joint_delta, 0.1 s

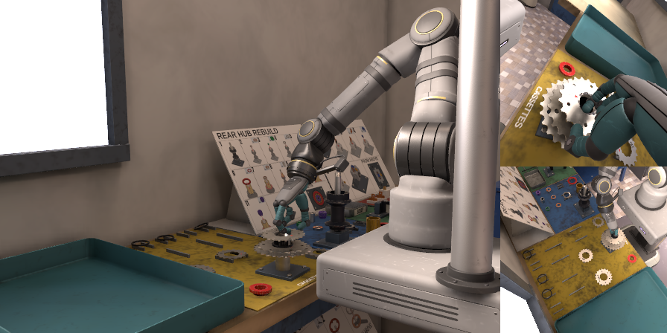R joints 86 34 79 138 3 38 -83, 312 52 878, -16 -1 -99, 25 97 -5, 11, tips 14 22 91, 14 55 92, 5 38 53. Torso joints 532. Camera -255 859 1147, 64 -76 -13, -77 -64 -1

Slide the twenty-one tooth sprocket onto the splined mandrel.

R500500500500500500500499t501500500i500499500m500500500
